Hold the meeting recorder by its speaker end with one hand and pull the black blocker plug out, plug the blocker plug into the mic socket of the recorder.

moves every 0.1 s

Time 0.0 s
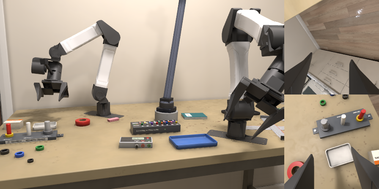C509 R413549480512577438401506488075 L562547394436571469576550458075

hold
R505499497500497500500 L496499502501500499500
R514498493500493500500 L490498506504500498500
R524497487500488501500 L482498510507499496500
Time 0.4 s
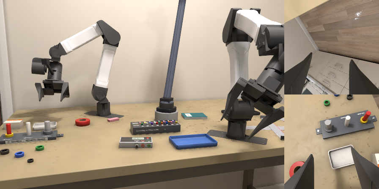C509 R416548478516577439402506482075 L560547396438573472577550460075

R532496482500484502500 L475497513509499495500
R537497480500481502500 L472497515510499495500
R540498480500480501500 L471497516510499494500
R540499480500481501500 L471499517511499494500
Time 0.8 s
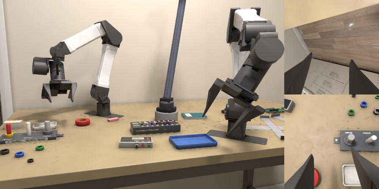C509 R429548471529577444408505460075 L550546401443580480580549467075

R540500479500481502500 L471501517511499494500
R539501478499480502500 L471503517512499494500
R538502477499480502500 L469503517512499493500
R537504477500481502500 L469504517511499493500
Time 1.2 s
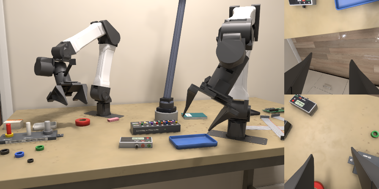C509 R446548462543578454425502434075 L536547408451587494585547476075

R537505477500481502500 L470504518511499494500
R536506478500481501500 L471505518512499494500
R536507478500482501500 L472506518512499494460
R537508478500482502500 L471507517511499493460
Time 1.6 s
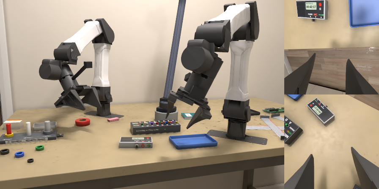C509 R461551454553579468446501416075 L525549416458590507589543485051

R539509478500481502500 L471508517511499493460
R539511478500481502500 L470510516511499494475
R538513478500480502500 L471512516512499494500
R536514478499481501500 L471513517512499493500
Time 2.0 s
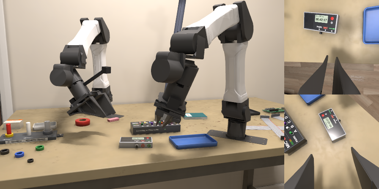C509 R476555446558580483470501405075 L513553422465592520592537492015

R535514479499481501500 L472514517511499494500
R531515483499483501500 L476514515510499495500
R526516485499485501500 L481514512509500495500
R519515488500488501500 L485512509508500496500
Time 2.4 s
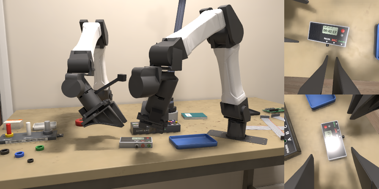C509 R487560439559580495492500400075 L504559427471591531595531497015

R513512492500491501500 L489509506506500497500
R507507496500494501500 L494505504
R503504498
hold
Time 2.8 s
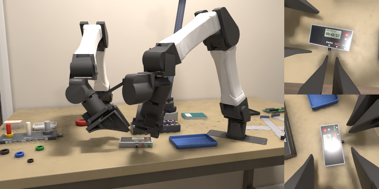C509 R490562438559581499498500400075 L502561428473590534595530498015

L499501501
hold
R499506499502500501500
R496513498505502500500 L498501501
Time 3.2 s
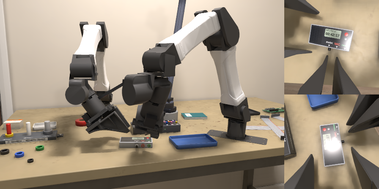C509 R489564437559581500497501400075 L502561428473590534595530498015

R495521499507502500500 L496503501501500501500
R495527500507502500491 L496505500
R496527500506502500500 L495507500
R498522501505502500479 L495509503501500500500
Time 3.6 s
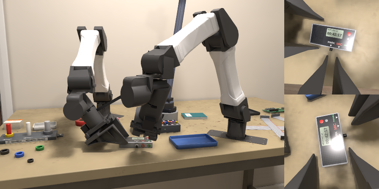C509 R488573437559580505495510401056 L501563428472590534595531498015

R499514502 L495510502
R499508502502501500486 L495511502502500501500
L494511501
R499505502 L494511501
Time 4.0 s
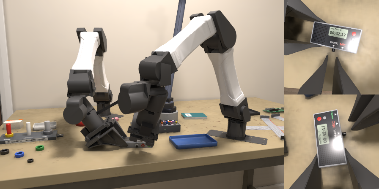C509 R488574438559580506494511401050 L499566428471589535595532498015

R499506503502500501500 L496510501501500500500
R499509505502499503500 L497509501
R494517508504499506500 L498508501
R488528514507498511500 L499508501
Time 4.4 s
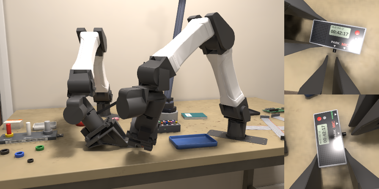C509 R488575438559581506495511401050 L498569428471589535595532498015

R483537519509497515500 L499507502501500500500
R478546523511496519500 L499506503
R477549525512496520500
R477550526
R478550526512495520500
hold
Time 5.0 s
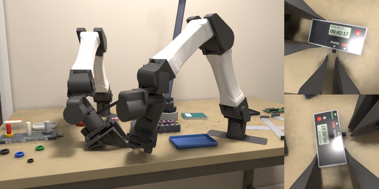C509 R488575438558581506495511401050 L498570428470589536595532498015

hold
L500504503
R477550526 L500505505501501500500
L500506507501502500500
L499506507500502500500
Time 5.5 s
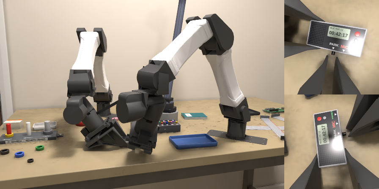C509 R488575438558581506495511401050 L498571429471589536595532498015

L500505506
L500504504500501500500
L500503502
L500502502
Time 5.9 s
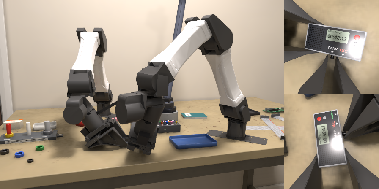C509 R488575438558581506495511401050 L498572430471589536595532496015

hold
hold
L500501501500500500485
hold
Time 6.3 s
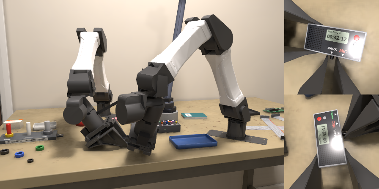C509 R488575438558581506495511401050 L498573430471589536595532496015

L499500501
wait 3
R476552539517494521500 L496500485494499502500
R474554551522491522500 L492500470489497503500
R473555561526490523500 L489500457483495505500
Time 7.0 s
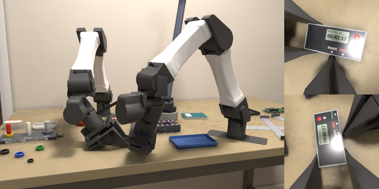C509 R488575438558581507495512401050 L498573429471589535595532496005

R472556570529488524500 L486498445479494507500
R472556572530488524500 L485498439478493507500
R472556570529488524500 L485498442480493507500
R473557561526490524500 L491499468
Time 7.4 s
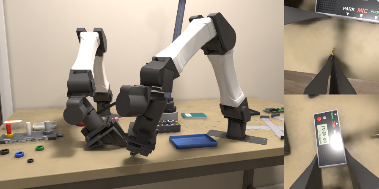C509 R488575440558581509497513401050 L495572414465592518593536497005

R473557555524492524500 L497502491497501501500
R473557550523493524500 L501503505503503499500
R474557546521494523500 L503503514507503498500
R475555540518495522500 L506502518509503497500
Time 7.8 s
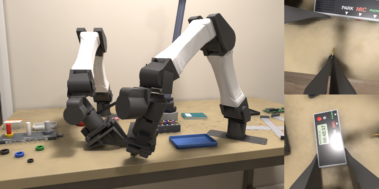C509 R488575439558581508497512401050 L495572416466591522593536496005

R476554534516496522500 L506501521510504497500
R477553529514496521500 L509498521510504497500
R476552525513498520500 L512496518510503497500
R477551524512498520500 L513498514
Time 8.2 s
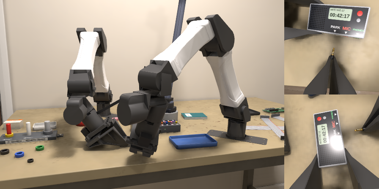C509 R488575439558581507496511401050 L499571423470589534594533496005

L511501512
L509501509
L505500506
hold
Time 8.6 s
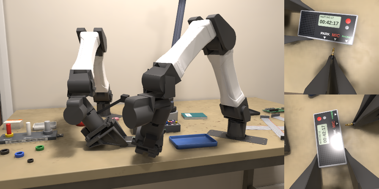C509 R488575439558581507497511401050 L502573426472589536595532496005

hold
hold
L499498504
L499498508500499501500
L500499508
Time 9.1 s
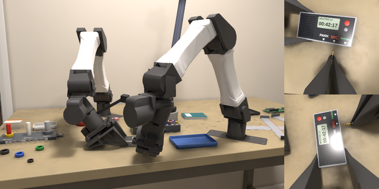C509 R488575439558581507497511401050 L502573427471589536595532497005

L499499507500499501500
L500498510501500500500
L502496513503501500500
L502497512504501500500
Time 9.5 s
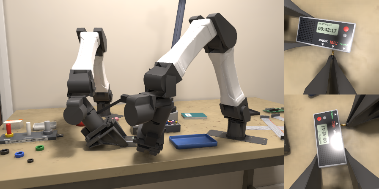C509 R488575439558581507497511401050 L503572429471589536595531498005

hold
L501497510503501500500
hold
R476551522 L502497511504501500500
R474551513509500521500 L504496517507501499500
R473551503505502521500 L506495523510502497500
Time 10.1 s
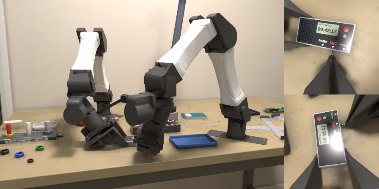C509 R488575439558581507496511401050 L503573430472589537595531498005

R471551495502504522500 L509493532513503497500
R469550485499506522500 L512489543517503495500
R465548469493510522500 L517484557522504493500
R461544453488514523500 L523479572529506490500
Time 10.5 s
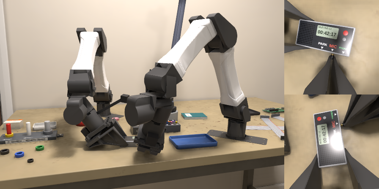C509 R488575438559581506496511401050 L503572432471588538595531500005

R458541440483516523500 L527474582534507488500
R456538429479518523500 L530469587537507487500
R455538427479519524500 L531469588538507486500
R455538429 L531470586
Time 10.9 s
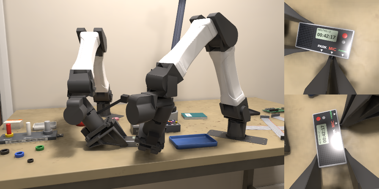C509 R488575438559581506495511401050 L503572434471588539595532500005

R457541438482516523500 L528473577534507487500
R460544449486514523500 L524477568530507489500
R463547460490512523500 L521481559525506491500
R466549470493509523500 L517485550521506493500
R468550480497507523500 L514488541517505494500
R471550490500505522500 L511490532513504496500
R473551499504503522500 L507493523509504497500
R475552510507500521500 L503496513505503498500
R477551522511498521500 L499498502500502500500
R478551531515496520500 L496500492496501502500
R478551533 L496500491495500501500
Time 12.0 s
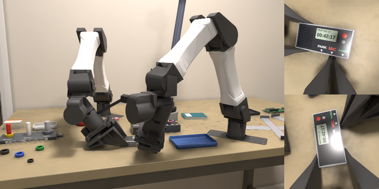C509 R488575439558581508497512401049 L503573432470589535595532499005

R478551532515496520500
L496500492
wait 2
R478551527513497520500 L497500496498500501500
R478549522511498519500 L499499499499500500510
R483539516509498515500 L499499499499500500508
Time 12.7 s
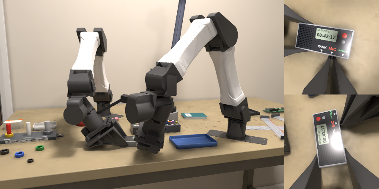C509 R488575439558581507496511401049 L503573432471589536595532499015

R490527510506499510500
R496514506504499504500 L499499498
R500502503502499500526 L499498499
R501501503501499500500 L501495497
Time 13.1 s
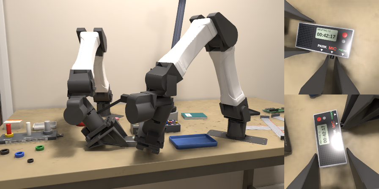C509 R489574440560580508497513401069 L503572432471589536595532499013

R500502500 L502491494499500500516
R498502499500500501500 L503483492
R497501499 L505475489
R496497498500500502500 L507469489496498502500
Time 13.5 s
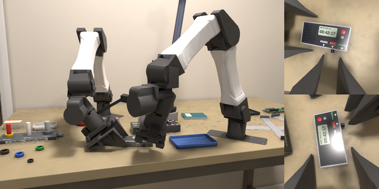C509 R488574440560579508497513401075 L504567430471589536595531499029

R494491498499500503500 L508467491494497502500
R488478496497501504500 L509467492492496503500
R483464495495503505500 L510471493491496503500
R481457493493504506500 L509476495491496502500
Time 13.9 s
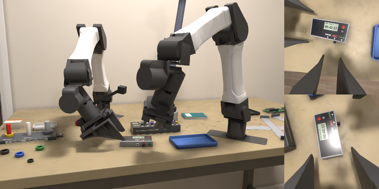C509 R484565438556583504494509401075 L508554426465591524593536500029

R483459494492504507500 L507483498494497501500
R486470496494504506500 L505492499497498500500
R489480498496503505500 L504498501499499500500
R493489499
